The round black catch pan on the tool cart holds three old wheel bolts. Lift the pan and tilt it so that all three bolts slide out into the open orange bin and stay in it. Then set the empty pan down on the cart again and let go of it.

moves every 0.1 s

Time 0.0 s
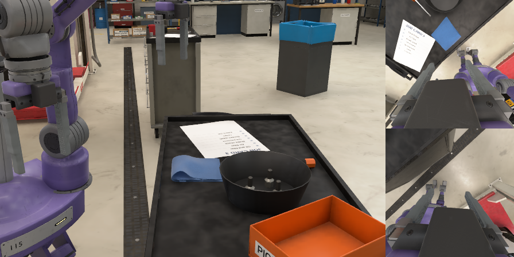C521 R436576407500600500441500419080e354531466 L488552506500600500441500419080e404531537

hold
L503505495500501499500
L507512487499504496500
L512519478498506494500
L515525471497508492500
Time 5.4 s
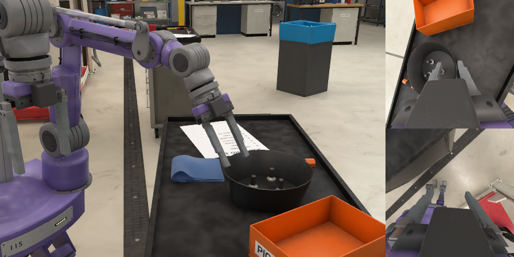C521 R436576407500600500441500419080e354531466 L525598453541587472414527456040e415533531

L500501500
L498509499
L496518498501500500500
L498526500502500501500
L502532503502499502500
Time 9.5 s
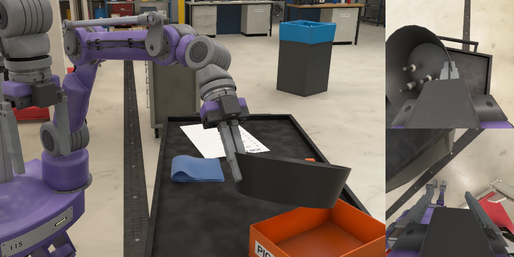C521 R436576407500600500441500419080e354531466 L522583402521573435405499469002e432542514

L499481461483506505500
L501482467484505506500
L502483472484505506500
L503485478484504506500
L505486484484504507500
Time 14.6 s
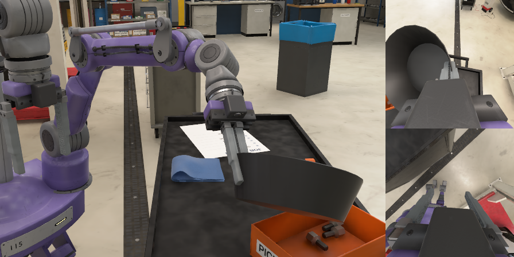C521 R436576407500600500441500419080e354531466 L521580394515565425404491473002e436546511

L500517539516495493500
L501518545516494494500
L502518550516494495500
L503517553516494495500
L504517554515494496500
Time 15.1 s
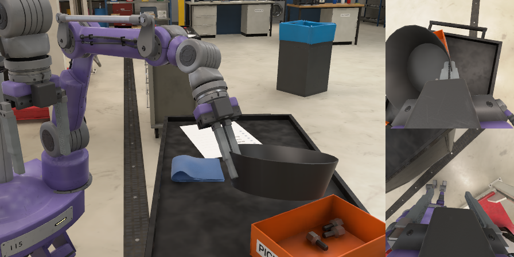C521 R436576407500600500441500419080e354531466 L522590419530581450408512463002e426538520

L505516554513494496500
L505515554512494497500
L504517552510494498500
L504526545509495499500
L503535536507496499500
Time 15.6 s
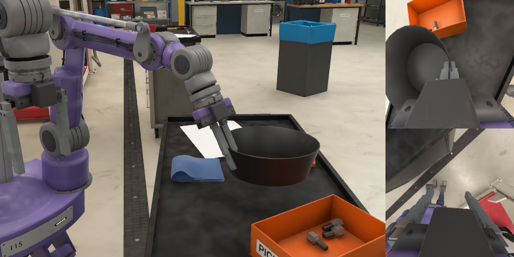C521 R436576407500600500441500419080e354531466 L525600447539587471413524457002e418534528

L502541523504498499500
L501543511502499500500
L500536503
L500525500
L499513500
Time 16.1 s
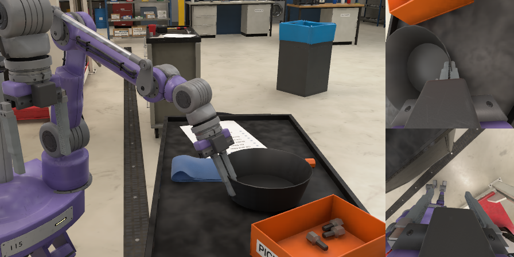C521 R436576407500600500441500419080e354531466 L525619453540588475414526456002e420535527

hold
hold
L500499500501500500500
hold
hold
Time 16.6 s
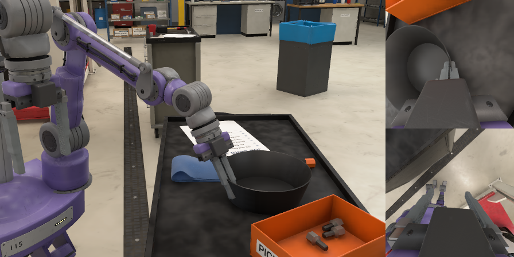C521 R436576407500600500441500419080e354531466 L525621453540588475414526456002e420535527

L500500500500500500538
hold
hold
hold
hold
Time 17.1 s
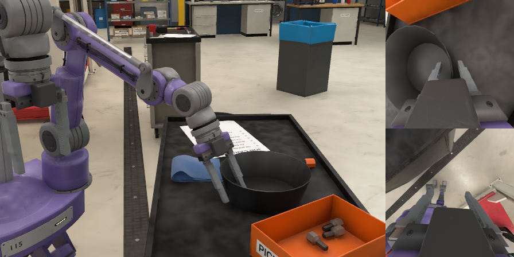C521 R436576407500600500441500419080e354531466 L525621453540588475414526456040e420535527

hold
L500498500
L496490503
L490479506
L484467509
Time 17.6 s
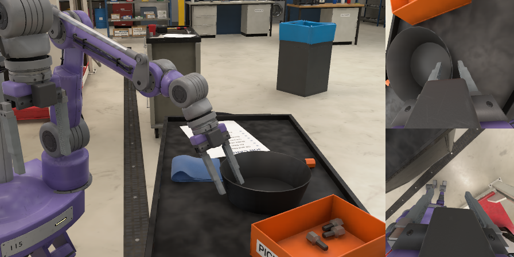C521 R436576407500600500441500419080e354531466 L523617455540588475414526456040e417534529

L481460511
L481458512
L482460511
L485468509
L490478506
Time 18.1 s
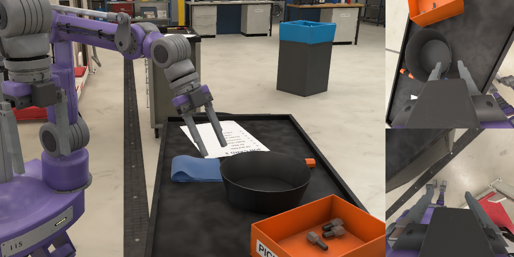C521 R436576407500600500441500419080e354531466 L513594461540588475414526456040e406531538

L495489503
hold
hold
hold
L500500500
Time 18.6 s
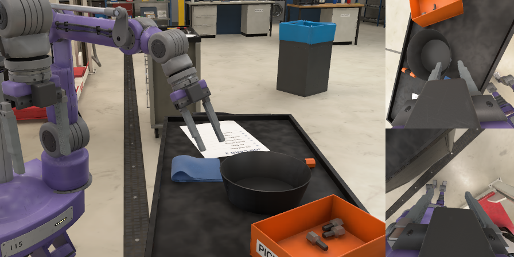C521 R436576407500600500441500419080e354531466 L512593461540588475414526456040e404531539

hold
hold
hold
hold
hold
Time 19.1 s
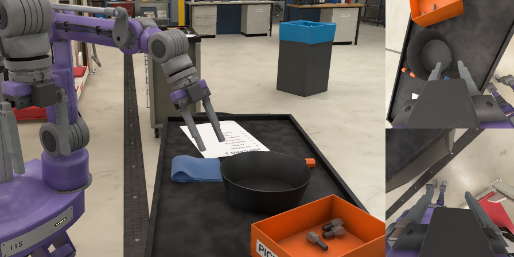C521 R436576407500600500441500419080e354531466 L512593461540588475414526456040e404531539

done
